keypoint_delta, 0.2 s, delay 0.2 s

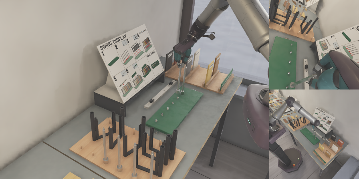R 244 564 1143, -4 100 -2, -88 -5 -48, 0, tips 15 36 124, 16 56 125, 7 45 63, -10 43 56, -22 41 51. Base. Camera 773, 1 53 85, 100 -1 0

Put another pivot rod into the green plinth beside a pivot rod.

R501519500501500501501500501t502514495i502486494m500500500r500499500l501499501 B500500500
